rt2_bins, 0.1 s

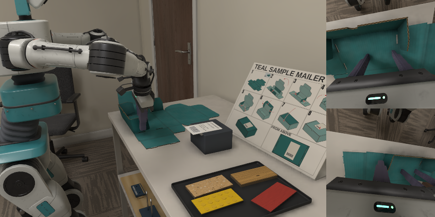R 427 -151 38, 3 28 -96, 1 96 28, 0. L 481 30 15, 1 0 -100, 2 100 0, 84. Base. Camera 146 -1130 462, 34 88 -33, 93 -37 -5

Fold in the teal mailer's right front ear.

0 130 132 128 133 134 129 255 128 128 128 128 128 128 87 128 128 128
